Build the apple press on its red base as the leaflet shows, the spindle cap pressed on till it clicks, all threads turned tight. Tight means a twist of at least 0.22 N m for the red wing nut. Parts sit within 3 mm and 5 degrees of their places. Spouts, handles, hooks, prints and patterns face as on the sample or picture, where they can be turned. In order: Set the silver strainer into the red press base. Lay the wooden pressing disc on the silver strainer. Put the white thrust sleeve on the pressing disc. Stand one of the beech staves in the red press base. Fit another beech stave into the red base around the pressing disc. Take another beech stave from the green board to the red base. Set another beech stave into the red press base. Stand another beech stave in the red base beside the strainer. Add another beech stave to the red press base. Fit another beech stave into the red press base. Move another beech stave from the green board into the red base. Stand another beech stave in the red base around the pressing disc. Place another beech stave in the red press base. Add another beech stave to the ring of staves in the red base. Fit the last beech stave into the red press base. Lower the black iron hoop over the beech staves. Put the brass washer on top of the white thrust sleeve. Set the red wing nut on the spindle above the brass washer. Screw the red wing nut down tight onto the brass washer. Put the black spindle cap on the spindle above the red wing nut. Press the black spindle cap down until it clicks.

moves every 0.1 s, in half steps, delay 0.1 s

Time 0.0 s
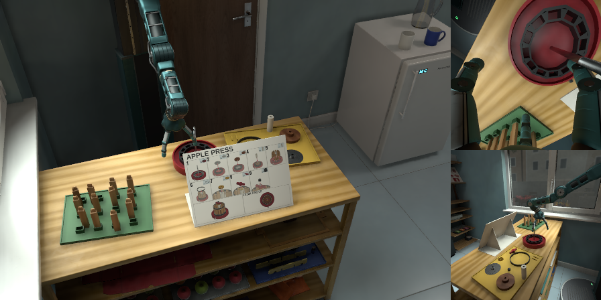C541 R453808615500600500549500413148t500416653i573542653m427542653e442726658

hold
R500494496501504498500t500506500i495497500m505497500
R502482487501512498500t500512500i490494500m510494500
R502470474498522495500t500511500i490494500m510494500
R498462465496530494500t500509500i491495500m509495500
R491460460496536491500t500506500i491495500m509495500
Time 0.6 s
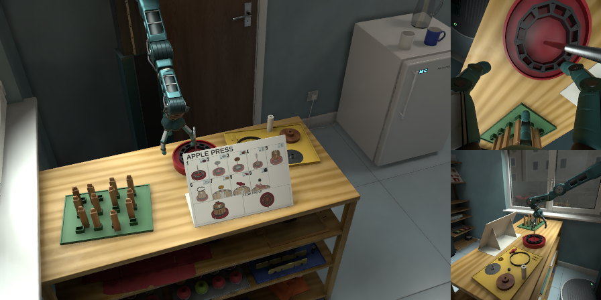C541 R453803611503600499537498407125t500429653i561535653m439535653e441720654

R490460457493538492500t500505500i491495500m509495500
R492464458493538492500t500505500i491495500m509495500
R498466459491538491500t500507500i491495500m509495500
R505466460490538493500t500508500i490494500m510494500
R507468463490540493500t500508500i490494500m510494500
